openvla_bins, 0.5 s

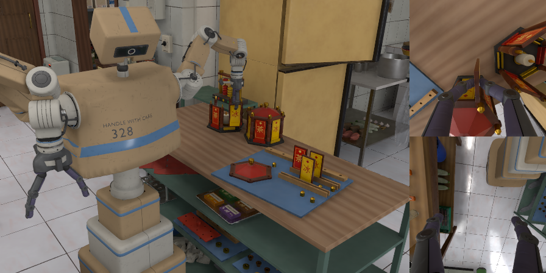R -370 165 1021, -1 92 38, 73 -25 63, 126, tips 0 -74 146, 0 74 147. L 152 -149 2003, -1 93 37, -11 -37 92, 2, tips 0 9 145, 0 -10 146. Base. Camera 790, 1 -92 -38

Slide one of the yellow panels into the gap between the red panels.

128 128 128 128 128 128 255 128 128 128 128 128 128 121 126 174 129 113 122 0 128 128 128 128 128 128 128 128 128
